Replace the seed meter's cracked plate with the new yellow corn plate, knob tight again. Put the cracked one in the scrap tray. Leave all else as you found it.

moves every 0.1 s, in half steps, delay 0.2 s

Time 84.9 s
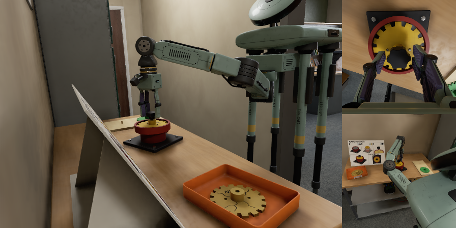C513 R480549471500600500417500556053e566514467

R500498500500382500500e509482505
R500500500500382500500
R500500500500384500500e502484505
R500500500500382500500
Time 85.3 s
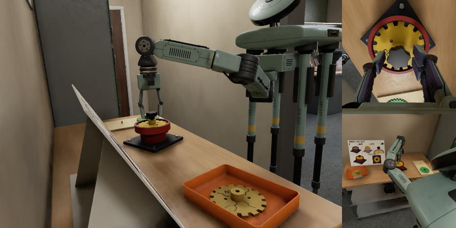C513 R480549471500600500404500471053e567511468

R500498500501382502500e505480507
R500500500501382502500
R500500500500382500500e503480507
R500500500502384499500
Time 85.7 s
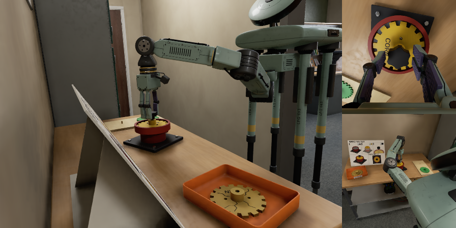C513 R480549471500600499461500408053e568508469

R500498500500384500500e500500500
R500500500500382500500
R498500501500380500500
R500500500500382500500e500502500
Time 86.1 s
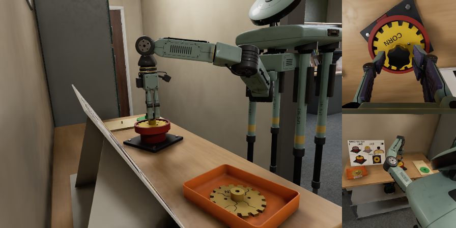C513 R480548471500600500544500410054e569505470

R500500500500382500500
R500500500500380500500e501504497
R500500500500382500500
R500500500500384500500
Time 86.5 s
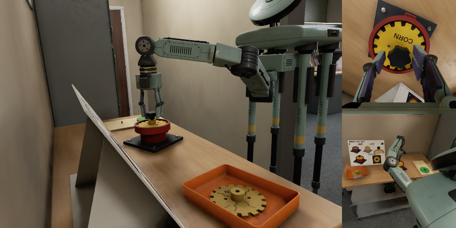C513 R480549471500600500597500477053e568505470

R500500500500382500500e502502499
R501498502500390500460
R500500500500428500460
R500500500500474500460
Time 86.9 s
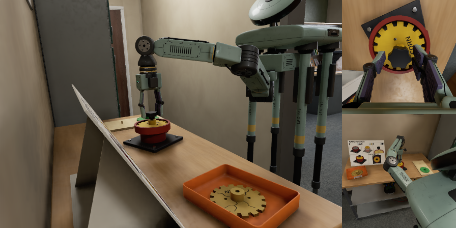C513 R480548471500600500581500559053e568505470

R500500500500496500460
R500500500500500500460
R499500498500500500490
R499500498500500500490
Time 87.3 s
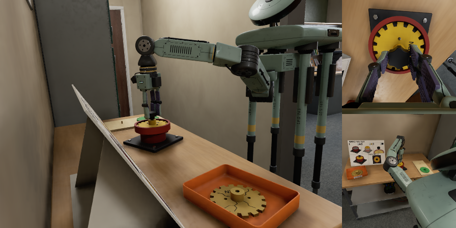C513 R480548471500600500558500581040e569505470

R499500498500500500490
R499500498500508500500
R499500498500550500500
R499500498500594500500e498516495
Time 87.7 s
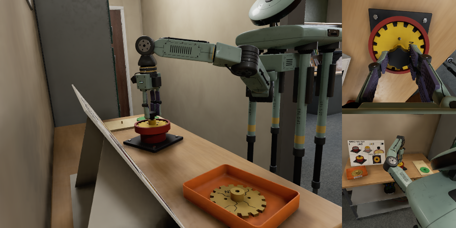C513 R480548471500600500558500582039e568505470

R499500498500614500500
R499500498500618500500e498516495
R499500498501622502500
R499500498501618502500e498516495
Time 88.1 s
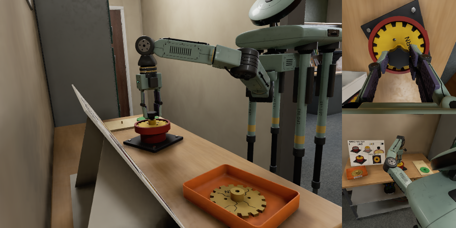C513 R480548471501600500592499539039e568508469

R499500498500622500500
R499500498500620500500e494516496
R497500499501620502500
R497500499501622502500e498510496
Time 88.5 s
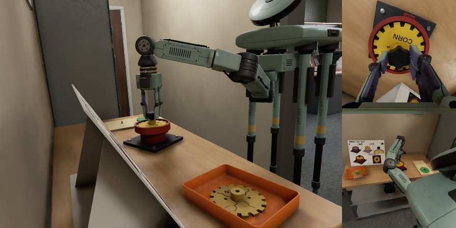C513 R480548471501600500589499454039e567512468

R497500499500622500500
R497500499500618500500
R497500499501620502500e497512497
R497500499500620500500
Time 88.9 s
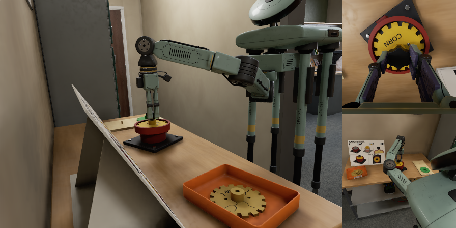C513 R480549471500600499522499402039e566514467

R497500499500620500500e496508500
R497500499500620500500
R497500499500618500500e501494502
R497500499502620499500e502488504
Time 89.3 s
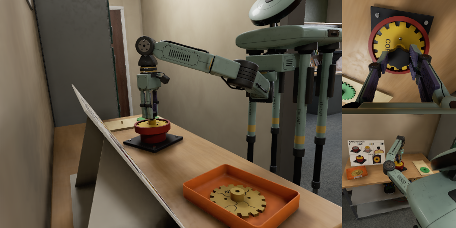C513 R480549471500600499439500421039e566517466

R498500501500620500500
R498500501500622500500e497506499
R498500501500620500500
R498500501500622500500e501494502
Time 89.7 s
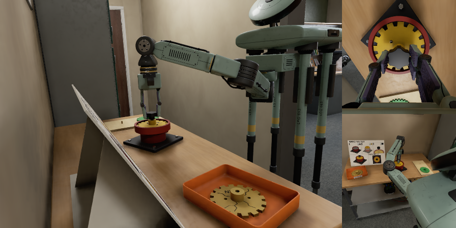C513 R480549471500600500400500495039e566517466

R500500500500622500500e503486503
R500500500500614500500
R500500500500572500500e500498500
R500500500500526500500
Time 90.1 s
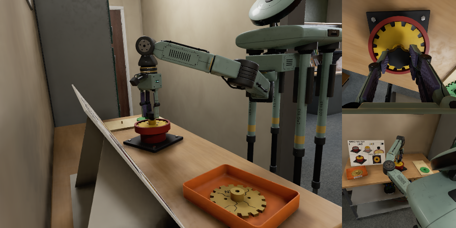C513 R480549471500600500432500573039e566516466

hold
hold
R500500500500500500514
hold
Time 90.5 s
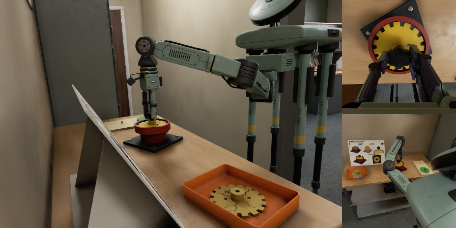C513 R480549471500600500459500591039e566516466

hold
hold
hold
hold
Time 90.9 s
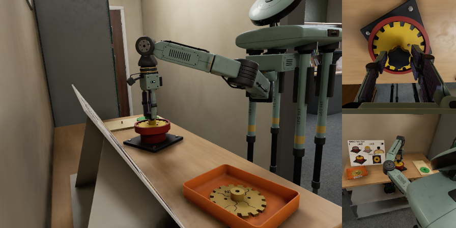C513 R480549471500600500459500591051e566516466

R500500500500492500500
R500500500500452500500
R500500500500408500500e501492502
R500500500500386500500
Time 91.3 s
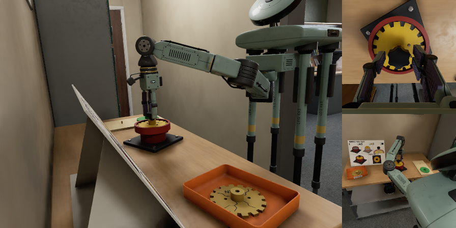C513 R480549471500600500457500590054e566516466

R499500498500380500500e503486503
R500502500500380500500
R500500500500382500500e504484505
R500500500500384500500
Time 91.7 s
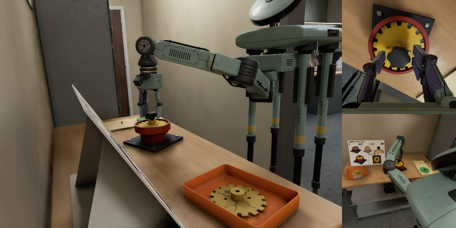C513 R480549471500600500407500535054e567514467

R500498500500382500500e504484505
R500500500502380499500
R500500500500380500500e505482507
R500502500500380500500
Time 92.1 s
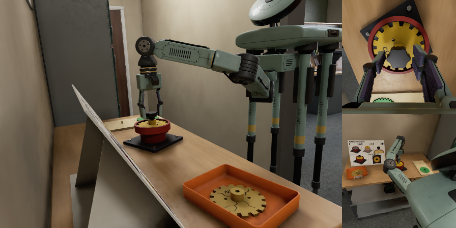C513 R480549471500600499412500452054e567511468

R501500502500382500500e505480507
R500498500500384500500
R498498501500384500500e504480509
R498500501500382500500e502494504
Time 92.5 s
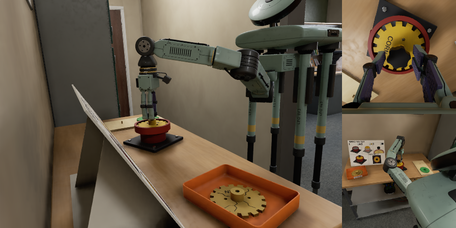C513 R480549471500600500482500402054e568508469

R500500500500382500500
R500500500501382502500
R500500500500384500500e501506497
R500500500500382500500
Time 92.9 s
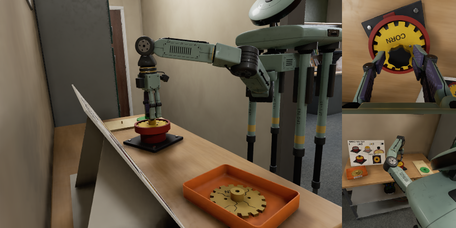C513 R480549471500600500563500423054e568505470

R500502500500380500500
R502500499500380500500e502500499
R500500500500382500500
R499500498500380500500
